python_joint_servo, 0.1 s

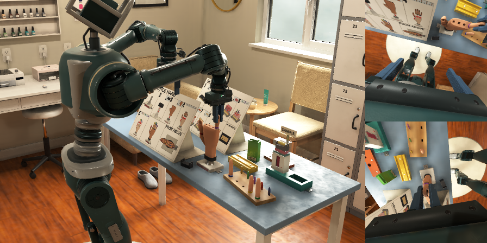R joints 109 14 -120 82 113 -70 137, 507 -57 236, 1 -2 -100, -98 -21 0, 15. L joints 111 30 -89 118 -69 91 -79, 336 65 356, 0 0 -100, 21 -98 0, 110. Torso joints 495. Base. Camera -262 -1443 806, 38 86 -35, 92 -40 1
right.servo_j([1.907, 0.240, -2.091, 1.423, 1.967, -1.224, 2.384])
right.gripper.move(0.015)
left.servo_j([1.937, 0.515, -1.558, 2.058, -1.197, 1.591, -1.379])
left.gripper.move(0.110)
torso.move(0.495)
base.move(0.000, 0.000, 0.000)

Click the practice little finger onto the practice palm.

right.servo_j([1.911, 0.237, -2.100, 1.423, 1.973, -1.217, 2.382])
right.gripper.move(0.000)
left.servo_j([1.938, 0.515, -1.557, 2.057, -1.194, 1.592, -1.379])
torso.move(0.494)
